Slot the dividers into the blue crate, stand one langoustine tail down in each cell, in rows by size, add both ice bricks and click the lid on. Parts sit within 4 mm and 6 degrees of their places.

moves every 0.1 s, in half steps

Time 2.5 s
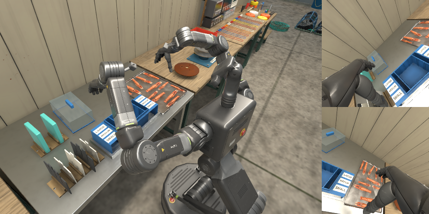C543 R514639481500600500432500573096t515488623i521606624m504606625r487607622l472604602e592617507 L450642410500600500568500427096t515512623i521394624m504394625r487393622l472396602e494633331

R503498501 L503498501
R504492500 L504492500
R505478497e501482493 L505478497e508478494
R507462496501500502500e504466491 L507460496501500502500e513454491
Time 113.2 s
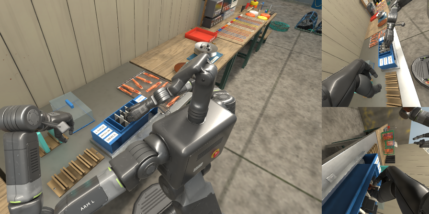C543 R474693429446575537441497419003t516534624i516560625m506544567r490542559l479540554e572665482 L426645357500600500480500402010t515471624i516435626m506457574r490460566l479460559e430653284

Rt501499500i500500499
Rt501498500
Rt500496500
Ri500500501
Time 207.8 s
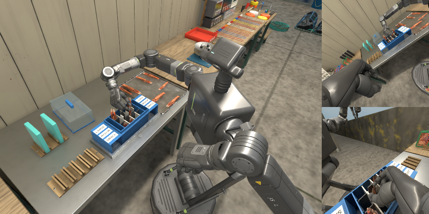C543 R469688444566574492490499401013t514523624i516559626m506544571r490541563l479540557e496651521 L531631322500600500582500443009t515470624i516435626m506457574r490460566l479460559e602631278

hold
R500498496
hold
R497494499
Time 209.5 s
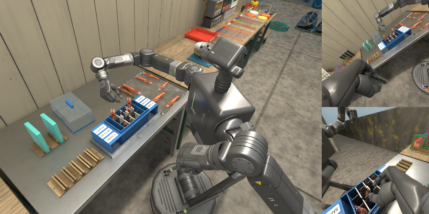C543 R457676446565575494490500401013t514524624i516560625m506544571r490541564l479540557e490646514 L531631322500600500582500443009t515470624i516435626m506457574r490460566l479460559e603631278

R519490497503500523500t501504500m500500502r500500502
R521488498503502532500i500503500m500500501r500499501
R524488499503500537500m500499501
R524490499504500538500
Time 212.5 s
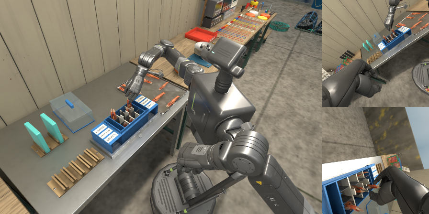C543 R472673444461592505489500401012t515528624i515566625m506543574r490540566l479540559e518641537 L532631322500600500582500443009t515470624i516435626m506457574r490460566l479460559e603631278

R472552503
R472554503500498500500
R479550502
R487542502
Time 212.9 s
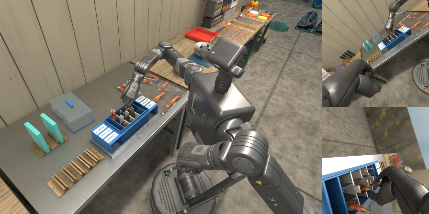C543 R468682444461592504490500401012t515528624i515566625m506543574r490540566l479540559e517643537 L532631322500600500582500443009t515470624i516435626m506457574r490460566l479460559e603631278

R494534501500500500500
R498528501
R500518500
hold
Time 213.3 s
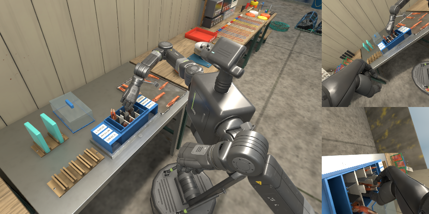C543 R467688445461592504490500401012t515528624i515566625m506543574r490540566l479540559e518644537 L532631322500600500582500443009t515470624i516435626m506457574r490460566l479460559e603631278

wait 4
R497498499
hold
hold
hold
Rt500504500i500495500
hold
Rt500504500i500495500
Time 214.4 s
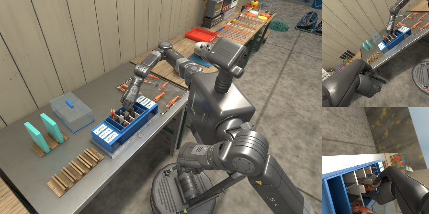C543 R467688444461592504490500401007t515530624i515562626m506543574r490540566l479540559e518644537 L532631322500600500582500443009t515470624i516435626m506457574r490460566l479460559e603631278

Rt500504500i501495500
Rt500504500i501495500
Rt500502499i500497499
Rm500500498r500501498l500500499
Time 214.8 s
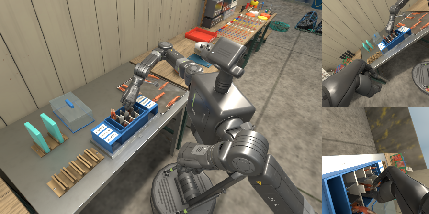C543 R467688444461592504490500401005t515532624i516560626m506543574r490540566l479540559e518644537 L532631322500600500582500443009t515470624i516435626m506457574r490460566l479460559e603631278

Rl500500498
Rm500500497r500501498
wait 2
Rt501505499i501496499m500500498r500500498l500500499
R500496500m500500497r500500497l500501498
R502486499t501506499i501495499
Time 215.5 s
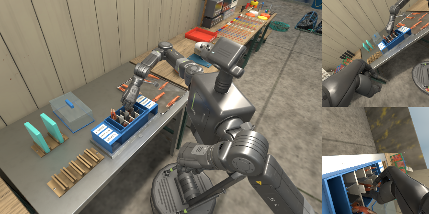C543 R467688444461592504490500401005t515532624i516559625m506544570r490541562l478540556e518644537 L532631322500600500582500443009t515470624i516435626m506457574r490460566l479460559e603631278

R503476501499500503500m500500497r500501498l501501498
R504470500500500504500r500501498
R506470499500502504500i500494498
R508470498501502506500
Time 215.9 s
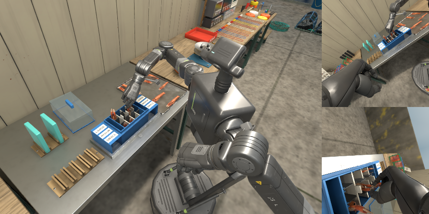C543 R469683444459591504489500401004t515532624i516559626m506544567r490542560l479541554e518643538 L532631322500600500582500443009t515470624i516435626m506457574r490460566l479460559e603631278

R506466499501500506500
R507458501501500506500
R506446499500500504500e498484501
R504432500e492482497
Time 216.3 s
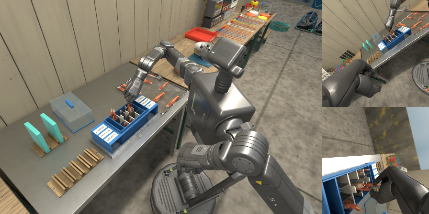C543 R470676444455589505489500401004t515532624i516559625m506544567r490542559l479541554e519642538 L532631322500600500582500443009t515470624i516435626m506457574r490460566l479460559e603630278

R502418499501500502500e483480493
R500414500e483482489
R499414498e479478486
R499426498
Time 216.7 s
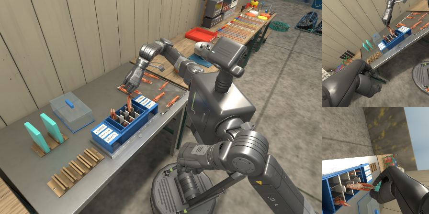C543 R471657444454589505489500401004t515532624i516559625m506544567r490542559l479541554e515637536 L532631322500600500582500443009t515470624i516435626m506457574r490460566l479460559e603630278

R500444500
R498468501501500502500
hold
hold
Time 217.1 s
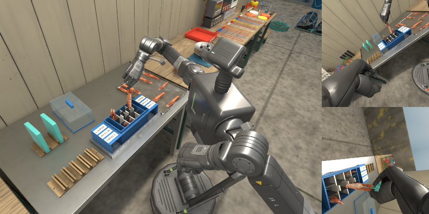C543 R471650444453588505489500401004t515532624i516559625m506544567r490542559l479541554e513635534 L532631322500600500582500443009t515470624i516435626m506457574r490460566l479460559e603631278

hold
hold
hold
hold
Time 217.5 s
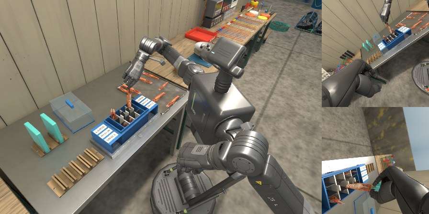C543 R471650444453588505489500401004t515532624i516559625m506544567r490542559l479541554e513635534 L532631322500600500582500443009t515470624i516435626m506457574r490460566l479460559e603631278

R498502501
hold
hold
hold
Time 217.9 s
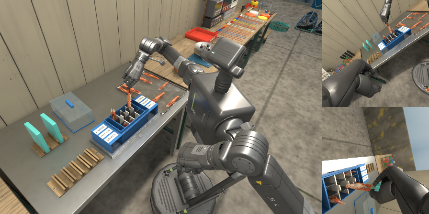C543 R471650444453588505489500401004t515532624i516559625m506544567r490542559l479541554e513636534 L532631322500600500582500443009t515470624i516435626m506457574r490460566l479460559e603631278

R497522499497500499500
R497548499
R500572500
R500582500
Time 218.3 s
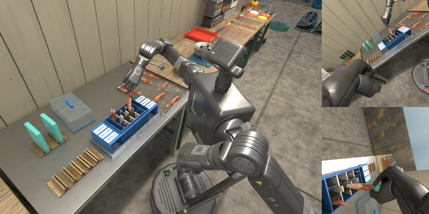C543 R471659444454588505489499401004t515532624i516559625m506544567r490542559l479541554e516638536 L532631322500600500582500443009t515470624i516435626m506457574r490460566l479460559e603631278

R500588500
R498588501
R498584501
R500580500
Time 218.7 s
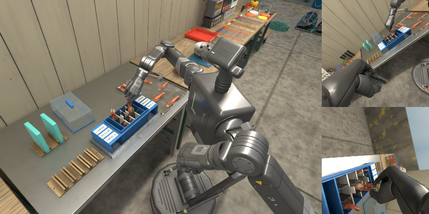C543 R471676444454589505489499401004t515532624i516559625m506544567r490542559l479541554e520642538 L532631322500600500582500443009t515470624i516435626m506457574r490460566l479460559e603631278

R500566500
R500550500
R497526499
hold
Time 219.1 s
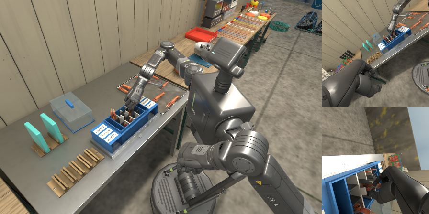C543 R471687444454589504489499401004t515532624i516559625m506544567r490542559l479541554e521644539 L532631322500600500582500443009t515470624i516435626m506457574r490460566l479460559e603631278

R497500499
R500500500
hold
hold
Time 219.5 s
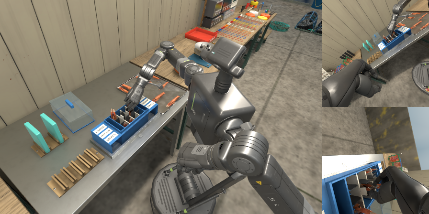C543 R471687444454588504489499401004t515532624i516559625m506544567r490542559l479541554e520644539 L532631322500600500582500443009t515470624i516435626m506457574r490460566l479460559e603631278

R498502501
R496504502
R496506502
R498504501
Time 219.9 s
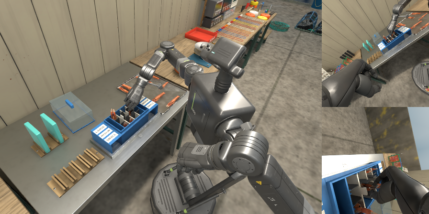C543 R471688444453588504489499401004t515532624i516559625m506544567r490542559l479541554e521644539 L532631322500600500582500443009t515470624i516435626m506457574r490460566l479460559e603631278

hold
R498502501501500497500
R498502501
hold
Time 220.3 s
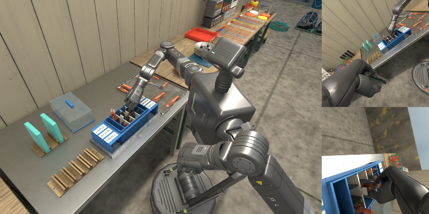C543 R471688444454589504489499401004t515532624i516559625m506544567r490542559l479541554e520644539 L532631322500600500582500443009t515470624i516435626m506457574r490460566l479460559e603631278

Rt500496500i501500500l501500500
Ri501500500
Rt500495500i500499500
Rt500494501i499500500
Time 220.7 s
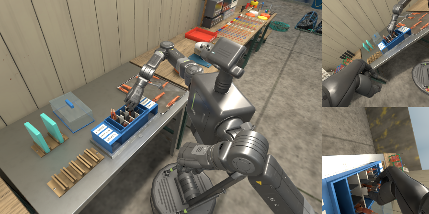C543 R471688444454589505489499401009t515527624i516559625m506544567r490542559l479541554e520644539 L532631322500600500582500443009t515470624i516435626m506457574r490460566l479460559e603631278

Rt500494501
hold
Rt499497500
Rt499497500
hold
Rt500499500
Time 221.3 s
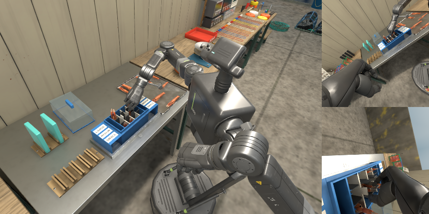C543 R471688444454589505489499401016t514520625i516559625m506544567r490542559l479541554e520644539 L532631322500600500582500443009t515470624i516435626m506457574r490460566l479460559e603631278

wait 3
R499498498
R498498496
R497498495
hold
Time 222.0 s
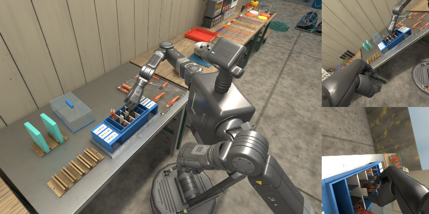C543 R471688443454589505489499401016t514520625i516559625m506544567r490542559l479541554e520644538 L532631322500600500582500443009t515470624i516435626m506457574r490460566l479460559e603631278

R498500496
R497498495498498501500
R499498494
R498498496500500500500
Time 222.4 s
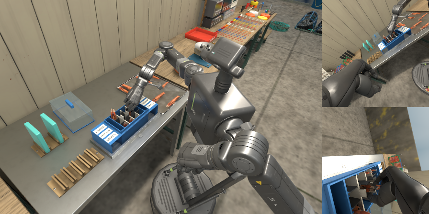C543 R471688442454589504490499401016t514520625i516559625m506544567r490542559l479541554e519644538 L532631322500600500582500443009t515470624i516435626m506457574r490460566l479460559e603631278

R499494498
R500474500
R504452503
R509430504
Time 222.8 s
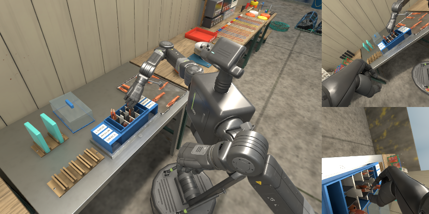C543 R471682443454589504489499401016t514520625i516559625m506544567r490542559l479541554e519643538 L532631322500600500582500443009t515470624i516435626m506457574r490460566l479460559e603631278

R514420506
R514426506
R512444505502500499500
R504468503
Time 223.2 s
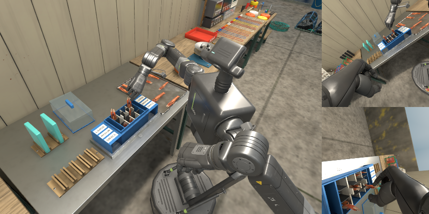C543 R474668444454589504490500401016t514520625i516559625m506544567r490542559l479541554e519641538 L532631322500600500582500443009t515470624i516435626m506457574r490460566l479460559e603631278

hold
hold
hold
R500500500
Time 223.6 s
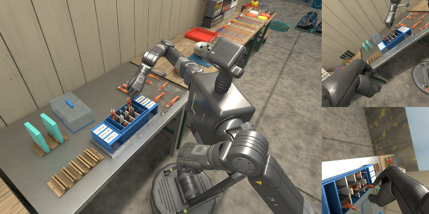C543 R474668444454589505489500401016t514520625i516559625m506544567r490542559l479541554e519641538 L532631322500600500582500443009t515470624i516435626m506457574r490460566l479460559e603631278

R500500500
hold
hold
R493522499500502500500t501507499i499507500m500500503r500499503l500499503
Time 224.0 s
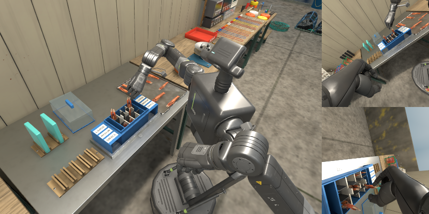C543 R474668444454589505489500401016t514521625i516559625m506544567r490542559l479541554e519641538 L532631322500600500582500443009t515470624i516435626m506457574r490460566l479460559e603631278

R488546499500504500500
R486564498501506502500
R486564498501506502500m500500502r500500502l500500502
R490556498t500501500m500500502r500500502e499502503
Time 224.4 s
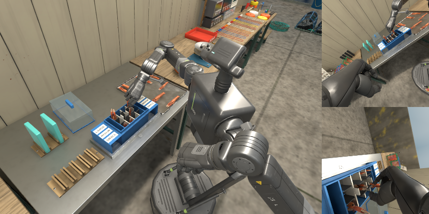C543 R472680444454589507485500401013t515527624i515566625m506544570r490541563l479540558e519643538 L532631322500600500582500443009t515470624i516435626m506457574r490460566l479460559e603631278

R493548499500502500500m500500502l500500502
R496538500m500500502r500500502
R498532501m500500502l500499501
R498518501m500500502
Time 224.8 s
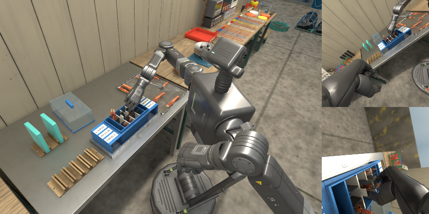C543 R471688444454588507485500401012t515528624i515566626m507543573r490541565l479539559e519643538 L532631322500600500582500443009t515470624i516435626m506457574r490460566l479460559e603631278

Rr500499501
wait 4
R500498500
hold
hold
R497498499
hold
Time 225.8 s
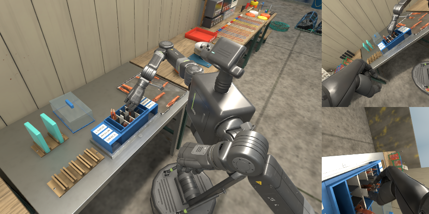C543 R471688444454588507485500401012t515528624i515566626m507543574r490540566l479539559e519644538 L532631322500600500582500443009t515470624i516435626m506457574r490460566l479460559e603631278

hold
R498500501t500504500i501494500
hold
Rt500504500i501494500
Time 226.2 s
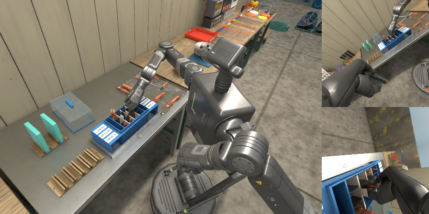C543 R471688444454588507485500401007t515531624i516561626m507543574r490540566l479539559e519644538 L532631322500600500582500443009t515470624i516435626m506457574r490460566l479460559e603631278

Rt500504500i501494500
Rt500504500i500494500
Rt500502500i500497499r500500499
Rt500502499m500500498r500501498l500500499
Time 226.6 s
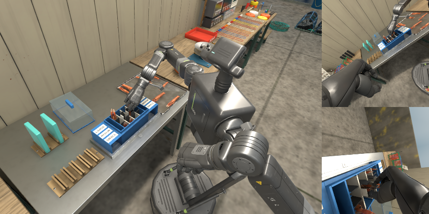C543 R471688443454588507485500401005t515531625i516559626m507544574r490540566l479539559e519644538 L532631322500600500582500443009t515470624i516435626m506457574r490460566l479460559e603631278

Rl500501498
Rm500500497r500501498
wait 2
Rt501505499i501496499m500500498r500500498l501500498
R498498501m500500498r499500497
R498488501t501506498i501494498m500500497l500500498
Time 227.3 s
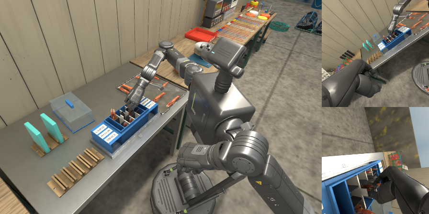C543 R471688444454588507485500401005t515532624i516559626m507544569r490541561l479540556e519644538 L532631322500600500582500443009t515470624i516435626m506457574r490460566l479460559e603631278

R498476501r500501498l500501498
R498470501498500501500t500506499m500500498r500501498
R498468501
R496468502
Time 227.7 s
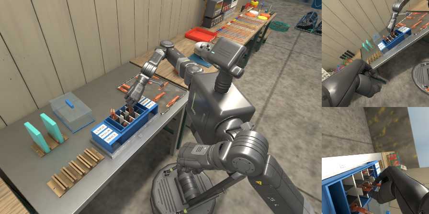C543 R471682444453588507485499401005t515532624i516559625m507544567r490542559l479541554e520643538 L532631322500600500582500443009t515470624i516435626m506457574r490460566l479460559e603631278

R496466500
R496458502
R496444502
R496428502
